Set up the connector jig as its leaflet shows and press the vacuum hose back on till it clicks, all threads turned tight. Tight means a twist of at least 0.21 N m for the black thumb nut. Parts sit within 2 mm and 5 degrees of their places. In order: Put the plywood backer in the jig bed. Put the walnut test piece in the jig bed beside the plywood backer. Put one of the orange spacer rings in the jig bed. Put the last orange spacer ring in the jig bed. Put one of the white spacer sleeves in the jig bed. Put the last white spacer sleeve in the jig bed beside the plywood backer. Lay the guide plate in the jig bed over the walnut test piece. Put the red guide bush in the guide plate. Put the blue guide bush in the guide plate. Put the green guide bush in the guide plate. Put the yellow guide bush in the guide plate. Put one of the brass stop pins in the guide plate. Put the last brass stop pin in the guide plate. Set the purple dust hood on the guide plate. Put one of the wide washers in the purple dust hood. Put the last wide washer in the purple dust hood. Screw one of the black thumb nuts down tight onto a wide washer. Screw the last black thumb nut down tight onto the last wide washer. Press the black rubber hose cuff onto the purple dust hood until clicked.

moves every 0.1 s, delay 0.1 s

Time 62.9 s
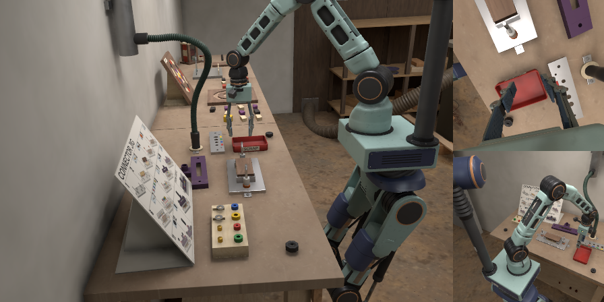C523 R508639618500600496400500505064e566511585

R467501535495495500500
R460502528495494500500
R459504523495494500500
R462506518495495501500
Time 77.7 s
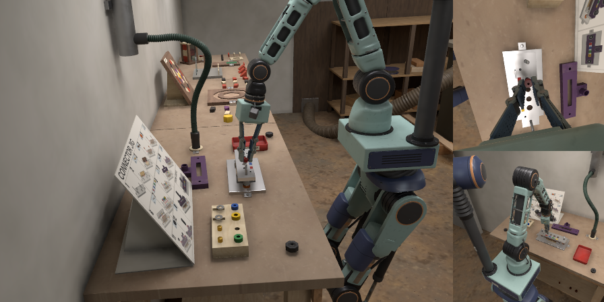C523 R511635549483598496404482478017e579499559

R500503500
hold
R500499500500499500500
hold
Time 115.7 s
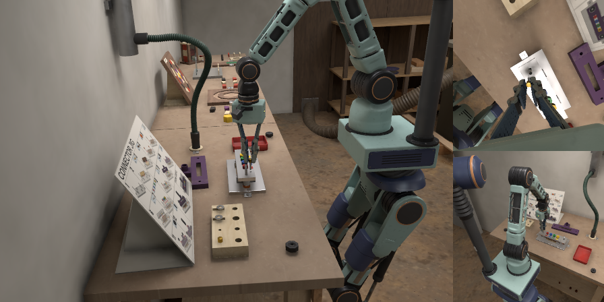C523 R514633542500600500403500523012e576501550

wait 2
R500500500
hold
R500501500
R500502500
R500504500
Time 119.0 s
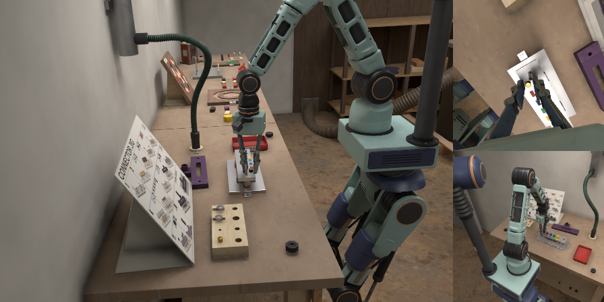C523 R514642542499600500403499523022e570504549

R500493500
R500485500
R500477500
R500478499
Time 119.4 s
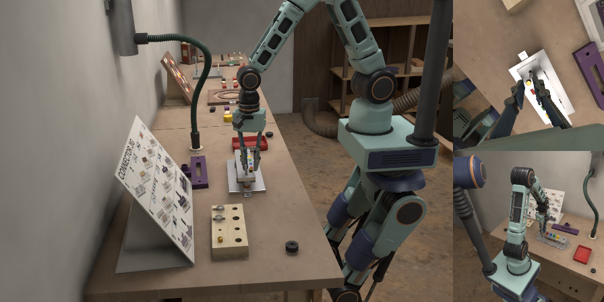C523 R514640542499600500403499523022e572503549

R499483495
R496488483500499499500
R493491470500497499504
R490495459500496500500
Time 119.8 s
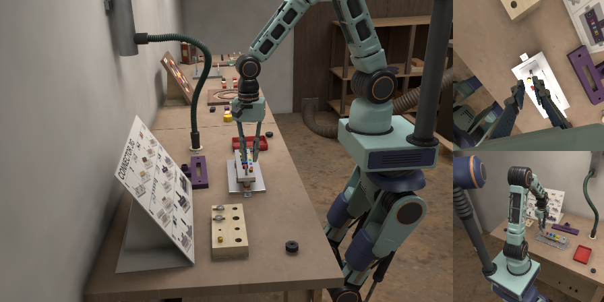C523 R513630538499600500402499522022e577501549

R489497453500496500500
R488499451500495500500
R488500450500495500500
R488501450499496500500
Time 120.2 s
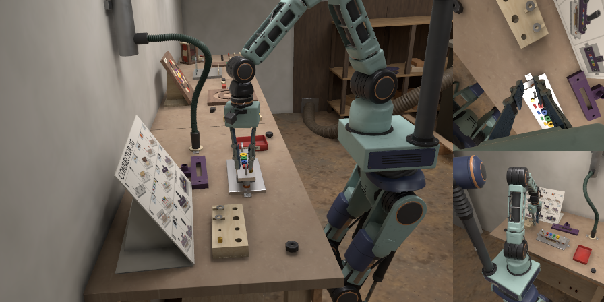C523 R508628519500600501401500516026e572504542

R489502450499496500500
R489503451500495501500
R488503451500495501500
R488503451499496500500
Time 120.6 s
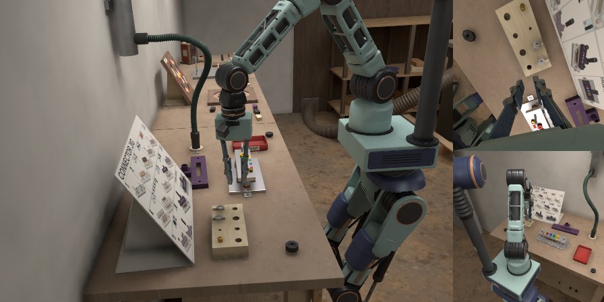C523 R502629500500600501400500510026e565511533

R488503452499496500500
R488505451500495501500
R489506452500495501500e490527471
R490508454499496501500
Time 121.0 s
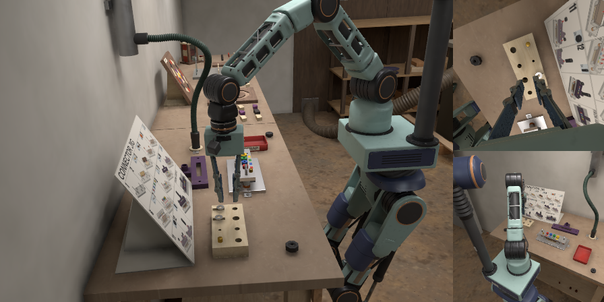C523 R496630479500600501400500503026e558521522

R490509460499497501500
R493510472499498500500
R496509484499498500500
R498505494
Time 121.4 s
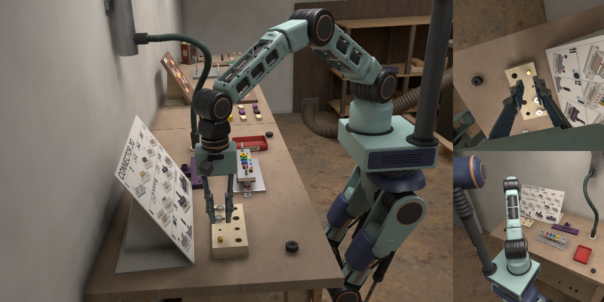C523 R491634460500600501400500497026e553533511

hold
R500500500
hold
R500502500
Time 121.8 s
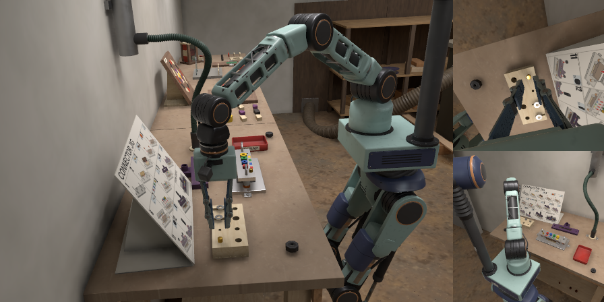C523 R490636457499600501400499496026e553535511

R500510500500499500500
R499520500
R499524500500499500500
R500522500
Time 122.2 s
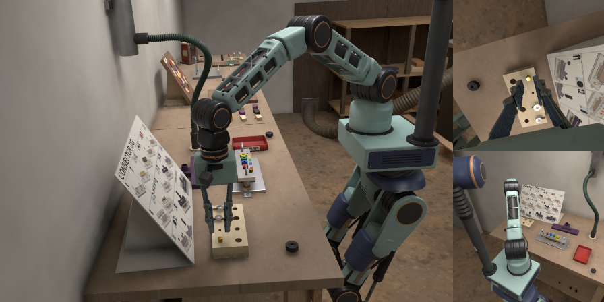C523 R490640457499600501400499495026e552537510

R500513500
R500507500500500500482
R500502500500501500500
R500501500500502500500
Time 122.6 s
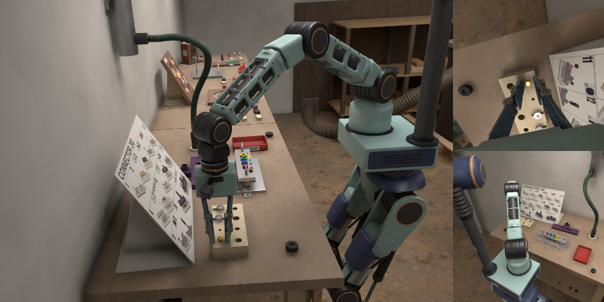C523 R490647457499600500400499494026e550540509

R500500500
hold
hold
hold
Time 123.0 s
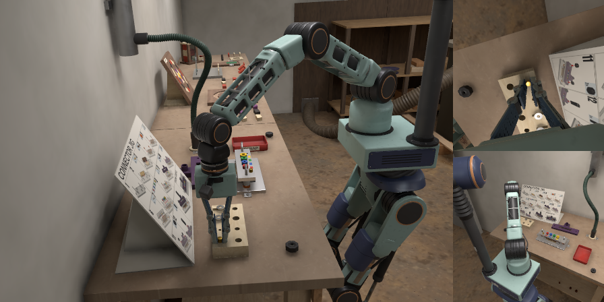C523 R490647457499600500400499496012e550540509

hold
R500496500
R500491500
R500483500
R500477500
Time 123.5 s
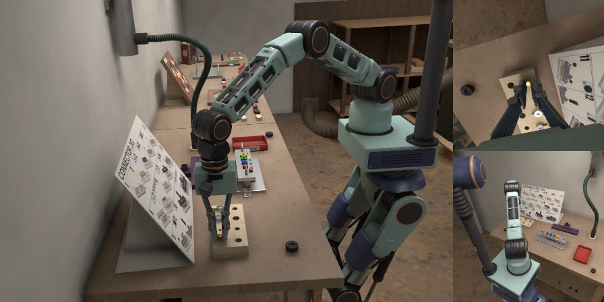C523 R490644457499600501400499496012e551539509

R501476502
R501478505
R502481517
R504482530500499500500
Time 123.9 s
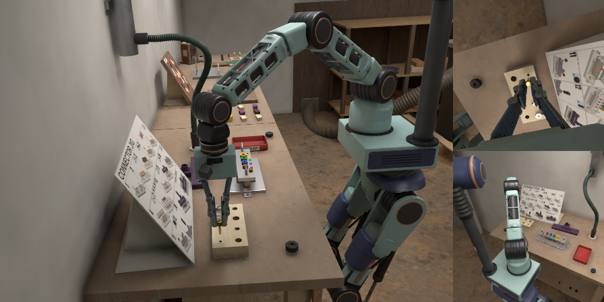C523 R490634459499600500400499496012e553534511

R506485542
R507489549500499500500
R507493551501498499500
R508495552501498499500
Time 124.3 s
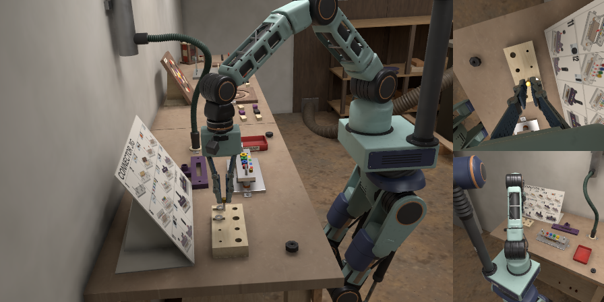C523 R493629475499600500400499495012e557521522

R508496553
R508496552501499500500e514481523
R507497552501498500500e514483522
R507497551e512485523
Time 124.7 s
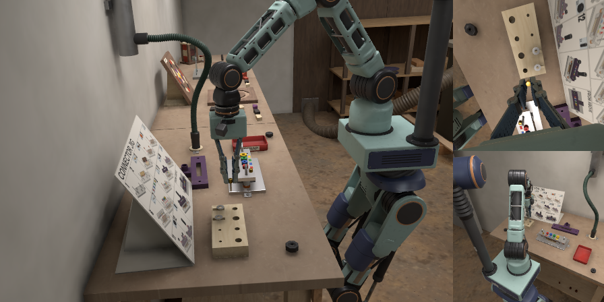C523 R498627501499600500400499492012e564511534

R507498553500499499500e512487523
R507499552500498499500e511489522
R507499551
R508499552501499500500
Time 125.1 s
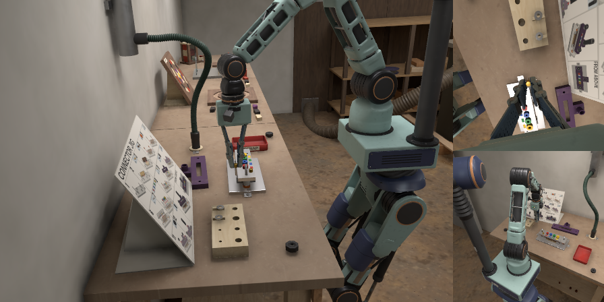C523 R502626521499600499401499490012e569505545

R508500552501498500500
R507501552
R507501552501499500500
R507502551501499500500
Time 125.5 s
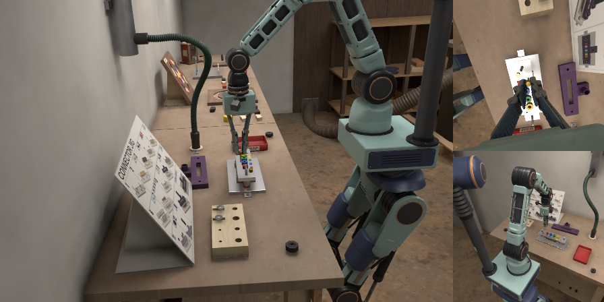C523 R507626547499600500401499487012e575501553

R508504551500498500500
R507506551
R506508548501499500500
R506511542501499499500
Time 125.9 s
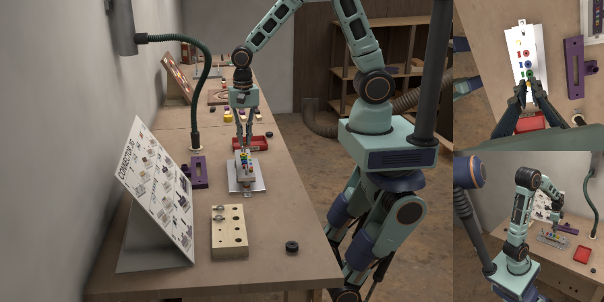C523 R511628566499600499401499485012e577500560

R504513528
R502512515
R501507505
hold
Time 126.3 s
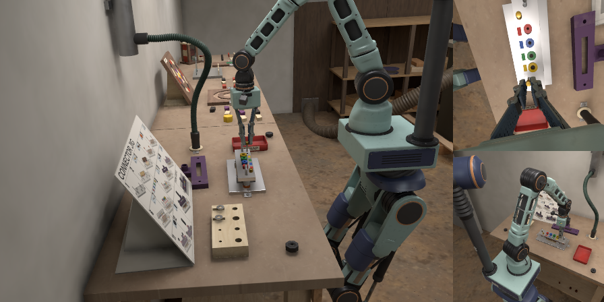C523 R513633579500600500401500484012e574502565

R500500500
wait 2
R499501500
R499502500499499500500
R500504500
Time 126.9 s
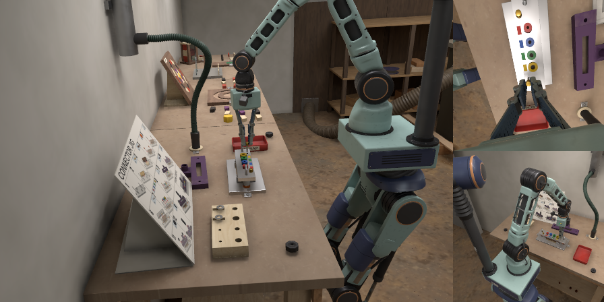C523 R513634580500600500401500484012e574502565

R500505500
R500505500
R500504500
hold
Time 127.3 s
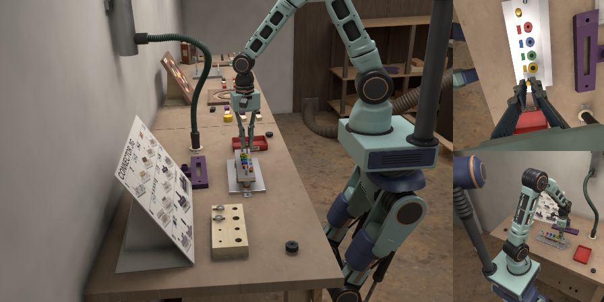C523 R513636580500600499401500484012e572503566

R500501500
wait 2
R500506500
R500513500
R500515500
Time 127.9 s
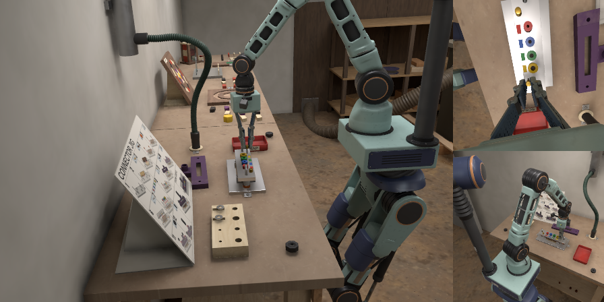C523 R513637580500600499401500484012e571503566

R500511500
R500506500
hold
hold
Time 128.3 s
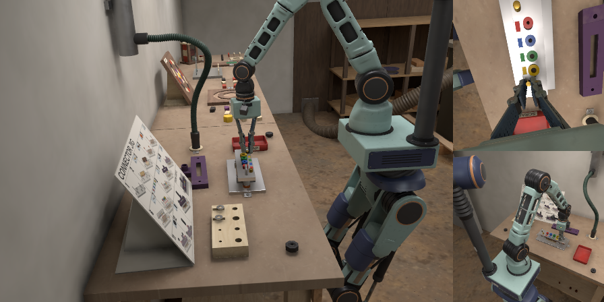C523 R513642580500600499401500484012e568505567

R500502500500500500510
hold
hold
hold
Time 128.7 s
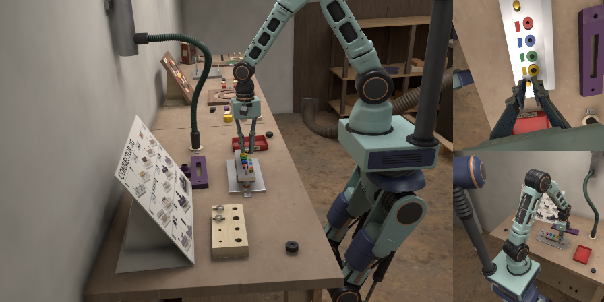C523 R513642580500600499401500483018e568505567

R500499500
R500495500
R500488500
R500479500
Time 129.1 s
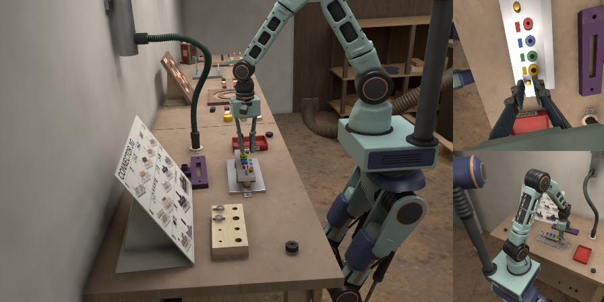C523 R513641579500600499401500484022e569505567

R499476500
R498479500
R490486498500501500500
R478494494
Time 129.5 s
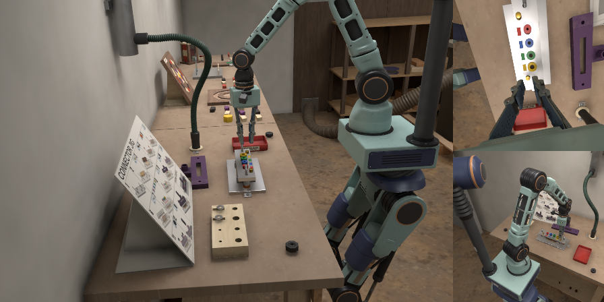C523 R512631579500600499401500484022e575502566

R466501491500501500540e477512495
R457506490500502500540e468517494
R453509489500502500540
R452512489501502500540
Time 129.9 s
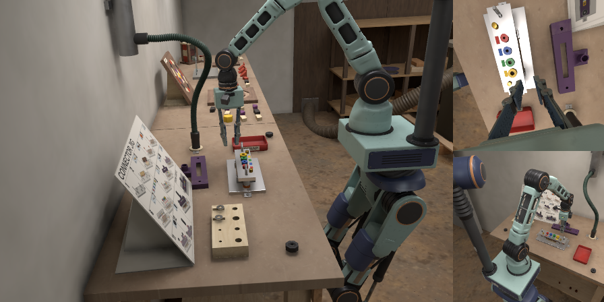C523 R496632576500600499401500486034e566506564

R453514488501502501540
R453515488500502501540
R455516489500501501540
R460518490500501501534
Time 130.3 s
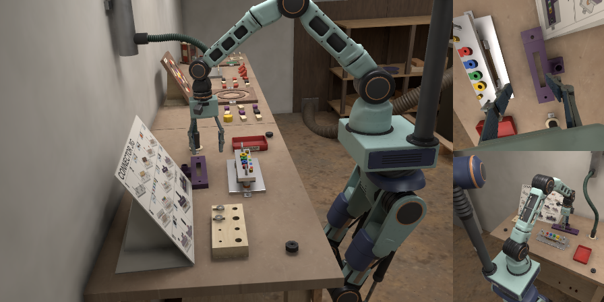C523 R478637573501600500401501489082e550519563

R470517492
R481515496500501502500
R491510498
R497504499
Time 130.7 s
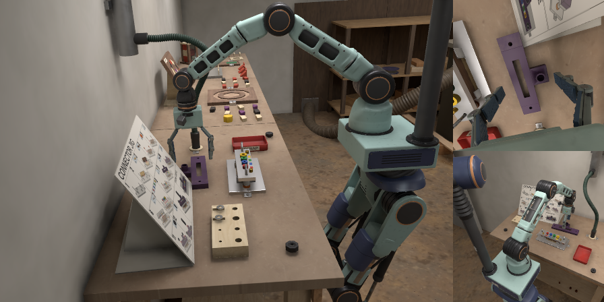C523 R464645570501600501400501490116e539531562

hold
hold
hold
R501510500500499500500
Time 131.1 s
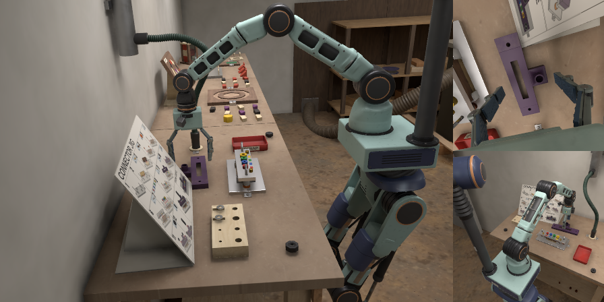C523 R463646570499600501400500490116e539531562

R501521500500498500500
R500524500
R499521500
R500514500
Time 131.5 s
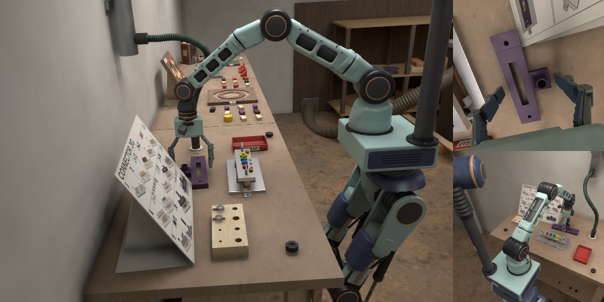C523 R463654570500600501401500489116e537535563

R500507500500500500476
R500502500500501500500
R500501501500502500500
hold
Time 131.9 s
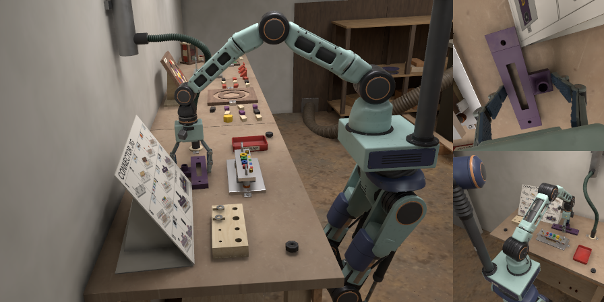C523 R463657570500600501401500489106e535537563

R500500500
hold
hold
R500496500500500500490
R500491500
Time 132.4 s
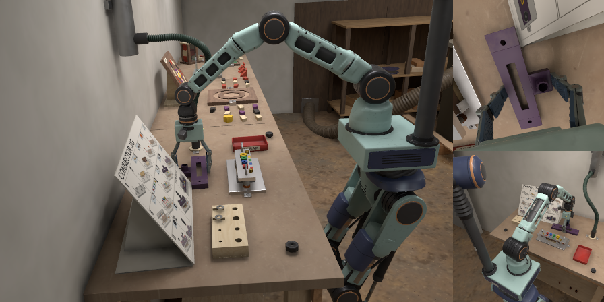C523 R463657570500600500400500490099e535537563

R504481499
R509473498500501500500
R520467496
R531465495500501499500e529464492
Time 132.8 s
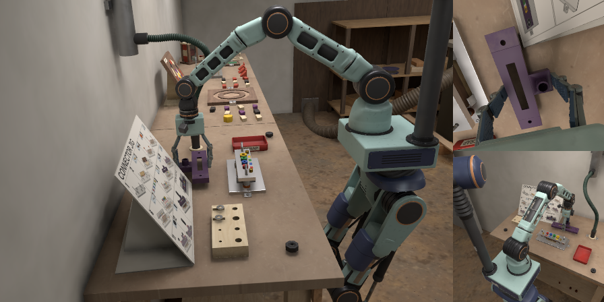C523 R465649569499600500400499491099e539531562

R540469493500502499500e533463492
R545474492e536465495
R548479492500501499500
R549482492500502499500
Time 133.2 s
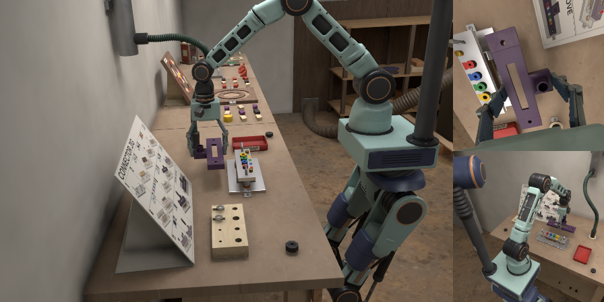C523 R481636566499600500400499493099e553515559

R544487492500502499500
R538493493
R526500495500501498500
R514505497
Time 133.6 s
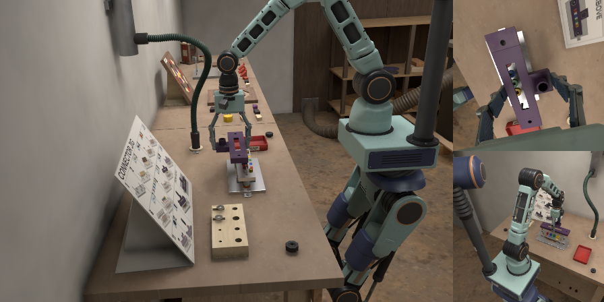C523 R500630562499600500400499495099e569504557

R504505499
hold
hold
hold
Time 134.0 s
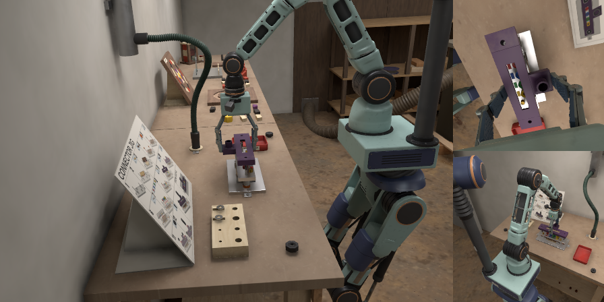C523 R504632561500600500400500496099e570504557

R500501500
R500502501
R500504501
R500504500
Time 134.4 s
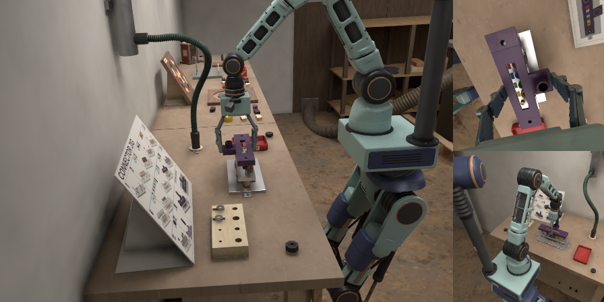C523 R504633561500600500400500496099e569504557

R500504499
R500504500
R500503500
hold
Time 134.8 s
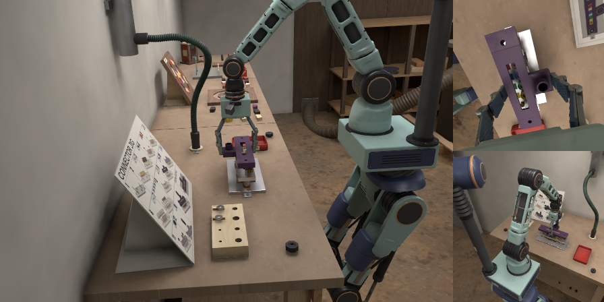C523 R504635561500600500400500496099e568505557

hold
R500505500
R500510500
R500511500
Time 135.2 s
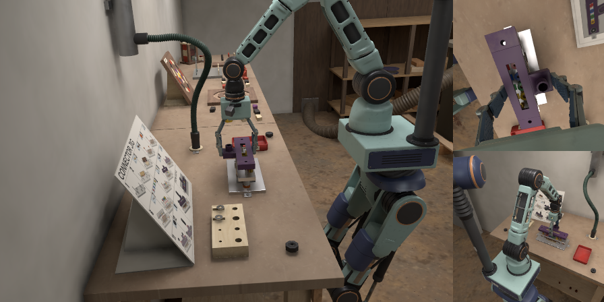C523 R504636561500600500400500496099e567505557

R500509500
R501505500
R500501500
hold
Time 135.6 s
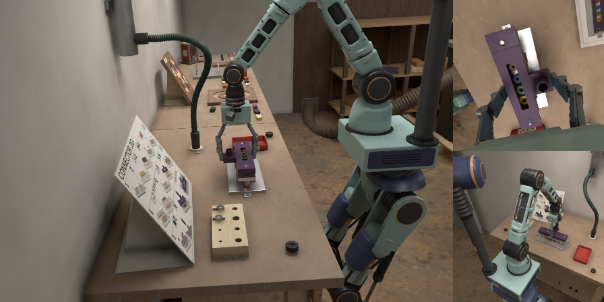C523 R504640561500600500400500496099e565507557

hold
R500503500
R500507500
R500508500
R500506500
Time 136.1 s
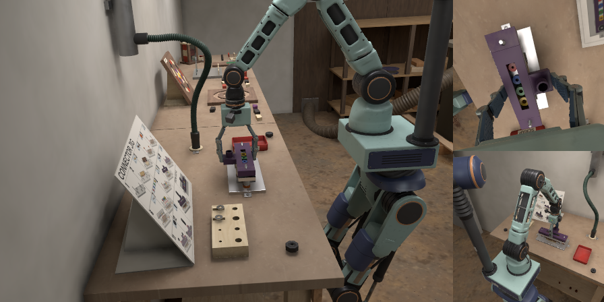C523 R504642561500600500400500496099e564507557

hold
hold
hold
R500501500500500500510
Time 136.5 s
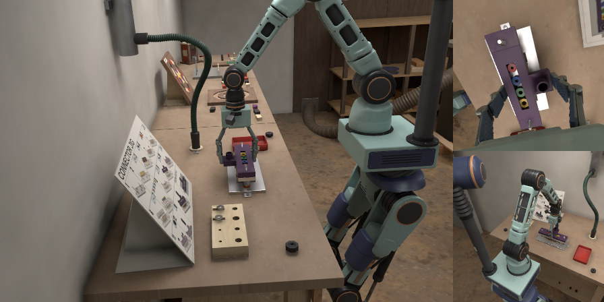C523 R504643561500600500400500496099e563508557

R500501500500500500509
hold
hold
R500497500
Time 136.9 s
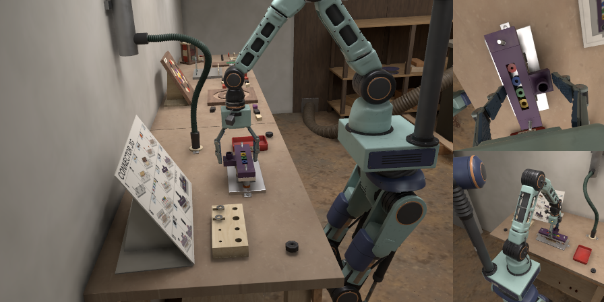C523 R504643561500600500400500496108e563508557

R500493500
R500488500
R500482499500501500500
R499479492500506500500
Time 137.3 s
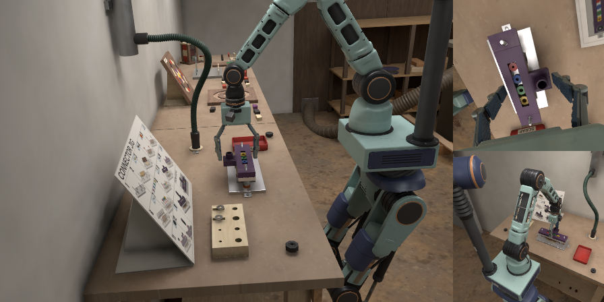C523 R504639561500600500400500496108e565507557

R497479481500513500500
R494483467500522500500
R492488454500530500500
R491493449500534500460
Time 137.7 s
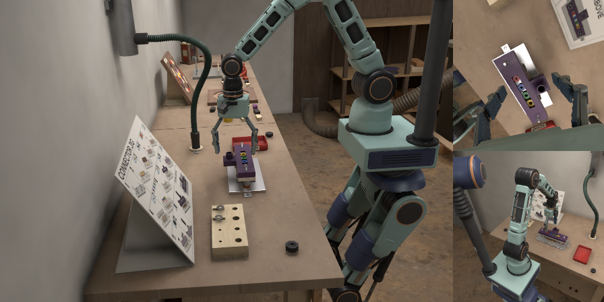C523 R502631553499600500401499516108e569504553

R491497446500536499460
R491500447500536499460e494510467
R491501447500536500460
R491502446500537501460
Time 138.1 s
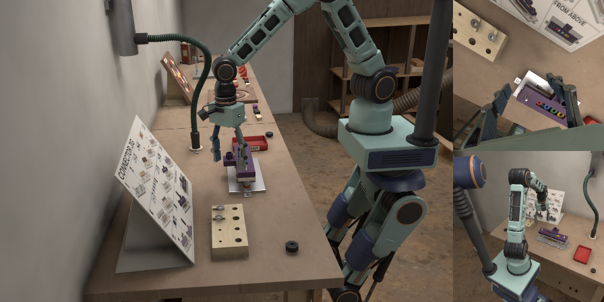C523 R496630527500600501428499569080e567507540

R491503446499537501462
R491505448499535500500
R492507452499533500500
R494510461500527500500
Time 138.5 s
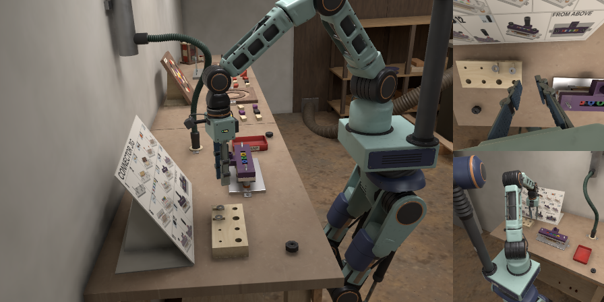C523 R491631504500600501474499596035e564514526

R496511476500517500500
R498509489499508501500
R499504497499503501500
R500500499
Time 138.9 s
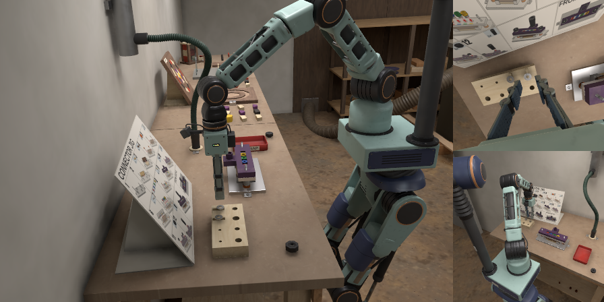C523 R490635495500600501496499600035e561520518

hold
hold
R500510500500501500500
R499521500500502500500
R499525500
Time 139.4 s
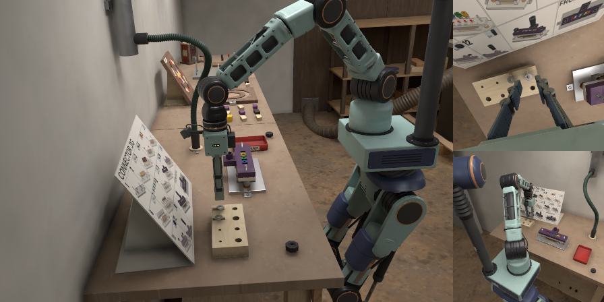C523 R490637495500600501497499600035e561521518

R500522500
R500514500
R500507500500500500484
R500502500500499500500
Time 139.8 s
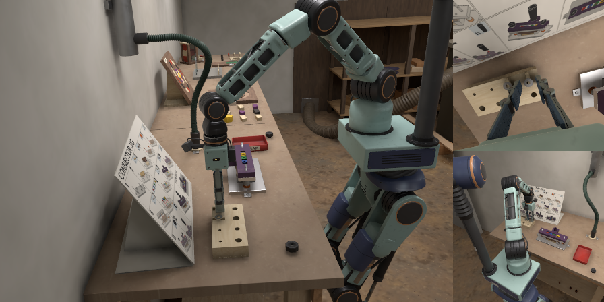C523 R489646494500600501498499600035e558525516

R500500500500498500500
hold
R500500500500500500496
hold
